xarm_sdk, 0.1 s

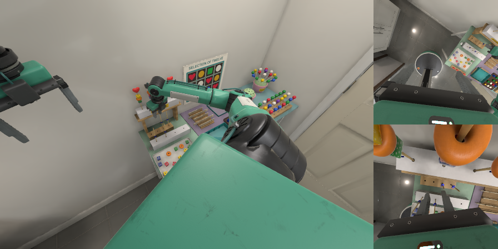R 587 -436 198, 21 -1 -98, -2 -100 0, 30. L 498 -58 526, 0 0 -100, 0 -100 0, 110. Camera 102 -66 775, 39 -53 -75, -80 -59 0
right.set_servo_cartesian([586.7, -435.7, 197.7, 179.8, -12.0, -1.3])
right.set_gripper_position(231)
left.set_servo_cartesian([497.9, -57.9, 526.2, -179.9, 0.1, 0.0])
left.set_gripper_position(850)

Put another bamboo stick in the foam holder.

right.set_servo_cartesian([593.8, -449.3, 200.3, 179.8, -12.0, -10.8])
left.set_servo_cartesian([498.0, -58.0, 526.3, -179.9, 0.1, 0.0])
